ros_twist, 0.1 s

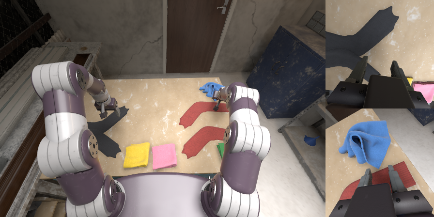R 669 -385 882, 56 -21 -80, -33 -94 1, 44. L 480 285 959, 9 0 -100, 1 -100 0, 62. Base. Head 0 52. Camera 19 0 1600, 62 0 -79, 0 -100 0

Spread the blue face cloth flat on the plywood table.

right_twist: {linear: {x: 0.104, y: -0.027, z: -0.033}, angular: {x: -0.11, y: -0.26, z: -0.08}}
right_gripper: {position: 0.044}
left_twist: {linear: {x: 0.000, y: 0.000, z: 0.000}, angular: {x: 0.00, y: 0.00, z: 0.00}}
left_gripper: {position: 0.062}
cmd_vel: {linear: {x: 0.000, y: 0.000}, angular: {z: 0.00}}
head: {pan: 0.00, tilt: 0.00}
